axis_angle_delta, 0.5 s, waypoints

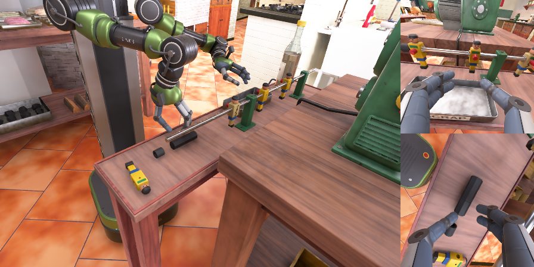R 482 37 72, 20 18 -96, 70 66 27, 33, tips 0 -26 145, 12 24 146, -12 24 146. L 364 410 117, 92 16 -35, 17 -99 0, 46, tips 0 32 145, 12 -31 147, -12 -31 147. Base. Camera 983 -238 466, -65 48 -58, 55 83 6

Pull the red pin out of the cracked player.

right position: -1.1 8.4 2.3; rotation: 0.00 -0.10 1.00 38.6; gripper: 3.2; thumb: 0.0 0.0 0.0; index: 0.0 0.0 0.0; middle: 0.0 0.0 0.0
left position: -0.1 0.0 0.0; gripper: 4.6; thumb: 0.0 0.0 0.0; index: 0.0 0.0 0.0; middle: 0.0 0.0 0.0
base: 0.0 0.0 0.0
